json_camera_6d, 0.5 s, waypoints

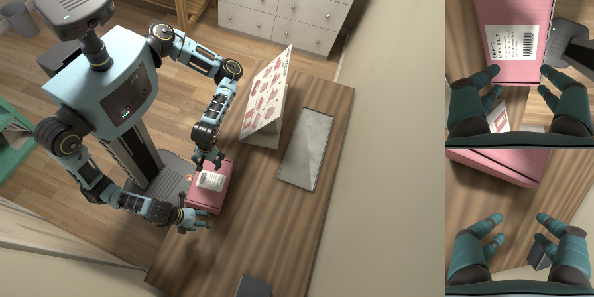R -85 278 973, 50 39 78, 87 -27 -42, 49, tips 19 -33 131, 19 33 131, -19 33 131, -19 -33 131. L -57 54 1042, 3 46 89, -96 -24 15, 59, tips 19 38 131, 19 -38 131, -19 -38 131, -19 38 131. Base. Camera 1113, 0 -46 -89
{"right": {"position": [-0.085, 0.278, 0.973], "rotation": [-0.043, -0.883, 0.468, 0.866, -0.266, -0.424], "gripper": 0.049, "thumb": [0.019, -0.033, 0.131], "index": [0.019, 0.033, 0.131], "middle": [-0.019, 0.033, 0.131], "ring": [-0.019, -0.033, 0.131]}, "left": {"position": [-0.057, 0.054, 1.042], "rotation": [-0.286, 0.854, -0.434, -0.958, -0.243, 0.153], "gripper": 0.059, "thumb": [0.019, 0.038, 0.131], "index": [0.019, -0.038, 0.131], "middle": [-0.019, -0.038, 0.131], "ring": [-0.019, 0.038, 0.131]}, "base": [0.000, 0.000, 0.000]}

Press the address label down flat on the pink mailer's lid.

{"right": {"position": [-0.086, 0.278, 0.973], "rotation": [-0.043, -0.883, 0.468, 0.865, -0.267, -0.425], "gripper": 0.049, "thumb": [0.019, -0.033, 0.131], "index": [0.019, 0.033, 0.131], "middle": [-0.019, 0.033, 0.131], "ring": [-0.019, -0.033, 0.131]}, "left": {"position": [-0.062, 0.121, 1.086], "rotation": [-0.286, 0.850, -0.442, -0.956, -0.224, 0.189], "gripper": 0.060, "thumb": [0.019, 0.038, 0.131], "index": [0.019, -0.038, 0.131], "middle": [-0.019, -0.038, 0.132], "ring": [-0.019, 0.038, 0.132]}, "base": [0.000, 0.000, 0.000]}
